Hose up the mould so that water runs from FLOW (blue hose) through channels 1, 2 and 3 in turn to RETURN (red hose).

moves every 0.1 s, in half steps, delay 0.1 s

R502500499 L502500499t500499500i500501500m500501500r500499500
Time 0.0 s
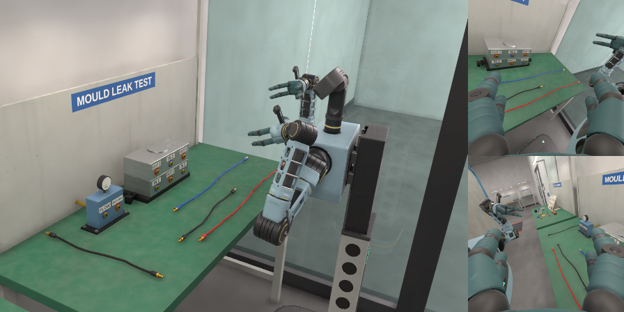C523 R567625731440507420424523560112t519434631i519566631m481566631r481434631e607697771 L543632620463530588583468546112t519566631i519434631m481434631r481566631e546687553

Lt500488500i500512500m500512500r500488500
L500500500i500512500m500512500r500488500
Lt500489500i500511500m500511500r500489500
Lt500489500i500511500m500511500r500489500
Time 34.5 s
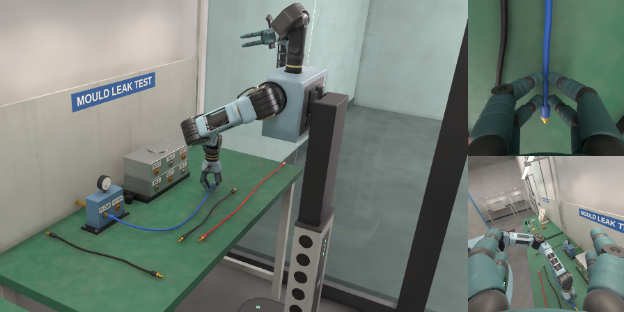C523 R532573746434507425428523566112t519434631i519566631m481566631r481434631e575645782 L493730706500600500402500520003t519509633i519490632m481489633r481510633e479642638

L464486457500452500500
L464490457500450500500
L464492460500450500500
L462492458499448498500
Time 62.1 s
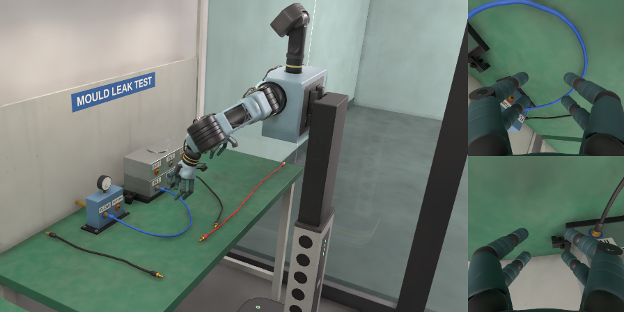C523 R494708758459589519446493416045t519470631i519530631m481530631r481470631e565622789 L465705638468595503559523423045t518531631i519469631m481470631r481530631e493619567

R566458612515510511500 L585538535513458481500
R566458612515510511500 L582538535512456479500
R566458612516512508500 L581538533510456480500
R566456612517512507500 L578538533508456480500
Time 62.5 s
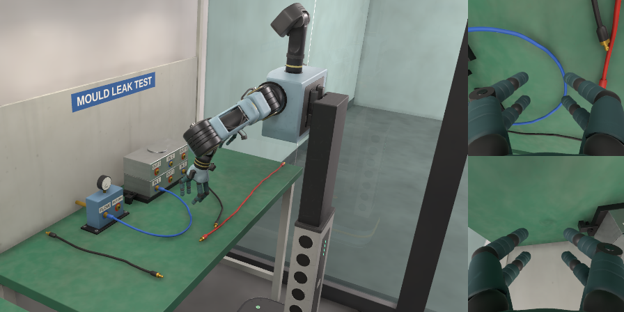C523 R504701777454584529442497418045t519470631i519530631m481530631r481470631e585617794 L479712644478597504578520441045t518531631i519469631m481470631r481530631e490625572

R565456614516512505500 L577536531506456481500
R564456612516512505500 L574536531503456480500
R561458604515512504500 L571536530503456480500
R555462593514512502500 L567536528502456482500
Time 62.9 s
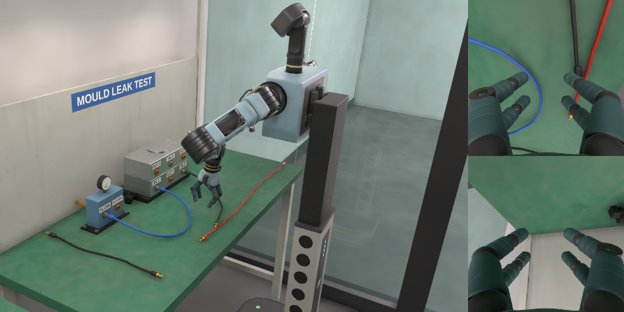C523 R513695794454580538438501422045t519470631i519530631m481530631r481470631e602614793 L490717648486599503591513461045t518531631i519469631m481470631r481530631e487633577

R543470573511510502500 L562532524500460483500
R530478552 L554528520498464484500
R518486529504504499500 L543522516499472488500
L530516511499480491500
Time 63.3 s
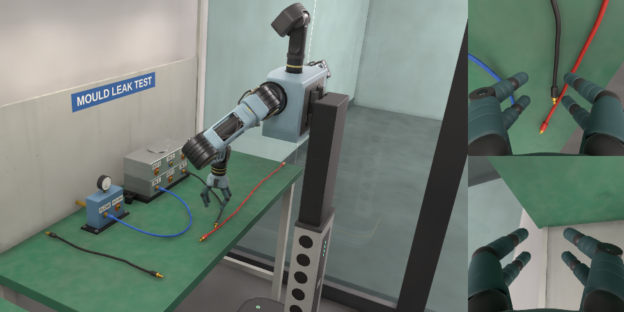C523 R521690808455577545433505426045t519470631i519530631m481530631r481470631e613612790 L501723653497600500599503485045t518531631i519469631m481470631r481530631e487640583

L518508504501488494500
R502498499 L508504501
hold
hold
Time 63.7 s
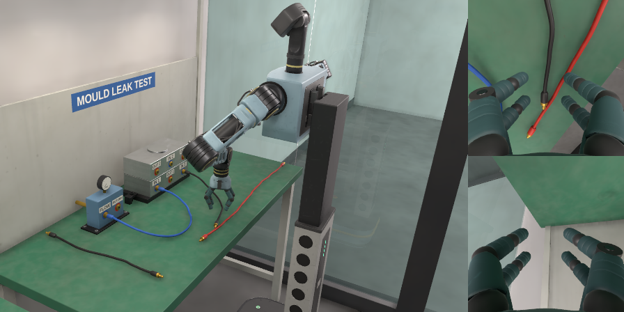C523 R522689810456577546433506426045t519470631i519530631m481530631r481470631e614611789 L504725655500600500600500492045t518531631i519469631m481469631r481530631e488643585

hold
hold
hold
R499498496 L499500496
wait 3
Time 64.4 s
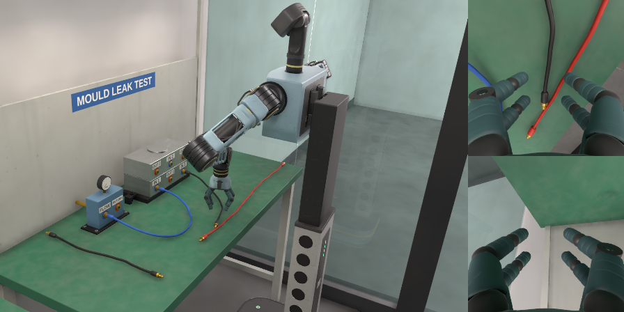C523 R521689809456577546433506426045t519470631i519530631m481530631r481470631e613612789 L504725654500600500600500492045t518531631i519469631m481469631r481530631e488643585

hold
R502498499 L498512494500506500500t500488500i500511500m500511500r500488500
L497526490500510500500
L496542488500514500500t500489500i500511500m500511500r500488500
L496552488500514500500t500495498i500507498m500507498r500493498e500508510
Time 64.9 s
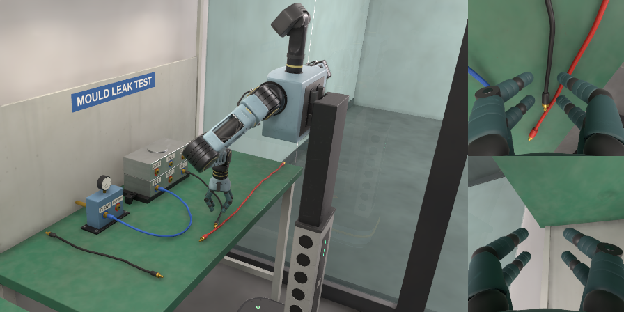C523 R521689809456577546433506426045t519470631i519530631m481530631r481470631e613612789 L504727654500600500599500489026t518520631i519478631m481478631r481521631e488643584

L497552490500512500500t500482493i500527489m500527489r500474488
L500544493t500495499i500507498m500508498r500492498
L501532494t500486494i500521490m500521490r500478489
L500522497t500508504i500489505m500490505r500511505
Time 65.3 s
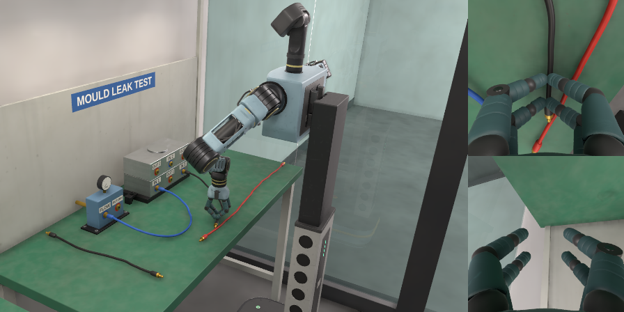C523 R521689809456577546433506426045t519470631i519530631m481530631r481470631e613611789 L503735652500600500599500483000t518508627i519494626m481493626r481506626e488644586

L500514497
Lt500509504r500515506
Lt500509504r500516507
Lt500511504r500517507
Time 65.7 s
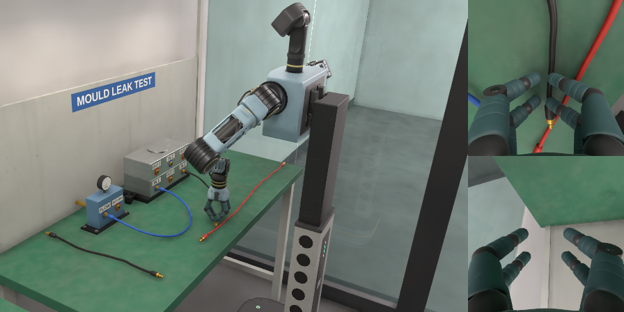C523 R522689810456577546433506426045t519470631i519530631m481530631r481470631e613611789 L503736653500600500599500483008t518509628i519486630m481485631r481507627e488645587

Lt500512504r500518507
Lt500512504r500520507
Lt500513504r500521507
Lt500513504r500522507
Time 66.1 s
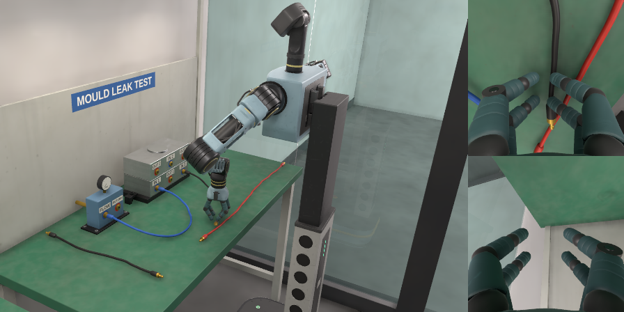C523 R521689810456577546433506426045t519470631i519530631m481530631r481470631e613611789 L502736653500600500599500483013t518513630i519483631m481484631r481510628e488645587

Lt500513503r500522506
Lr500523506
Lt501512503r500524506
Lr500525506
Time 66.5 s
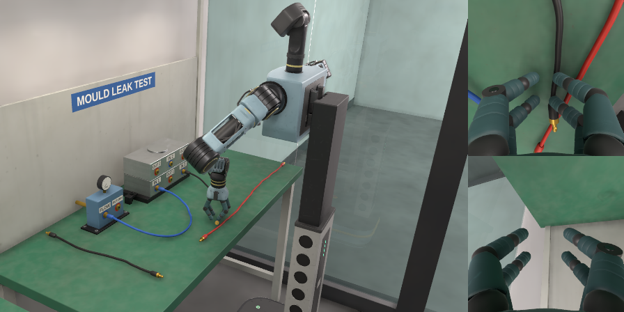C523 R521689810456577546433506426045t519470631i519530631m481530631r481470631e613611789 L502736653500600500599500483017t518516631i519483631m481484631r481512630e488645587

hold
Lr500526505
Lr500526505
Lr500527505
